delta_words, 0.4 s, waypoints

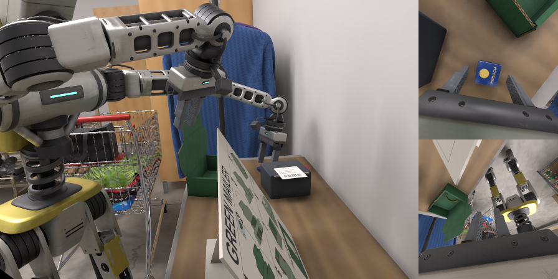R -62 132 645, -34 88 33, -69 0 -73, 24. L 177 381 1017, -23 97 -7, -29 0 96, 79. Base. Camera 423, -2 27 96, 100 7 0

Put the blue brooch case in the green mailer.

R right 0 L left 2 down 14 near 1 tipaway 0 close 33
